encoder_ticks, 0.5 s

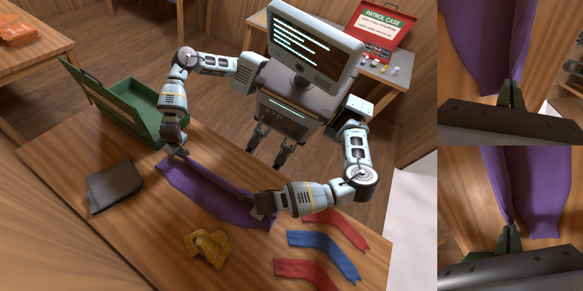R joints -39 139 43 88 119 -71 -59, 517 -321 80, -21 1 -98, 98 0 -21, 4. L joints 127 20 -116 76 -59 85 -42, 512 130 87, -36 1 -93, -93 -1 36, 4. Torso joints 403. Base. Camera 923 78 941, -53 -26 -81, -57 81 11
1599,3633,2539,3046,3402,1239,1378,4,3491,2273,725,2917,1380,3010,1575,4,403,0,0,2048

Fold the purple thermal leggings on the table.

1459,3710,2622,2818,3416,1172,1283,0,3411,2183,726,2682,1401,3089,1456,1,402,0,0,2048
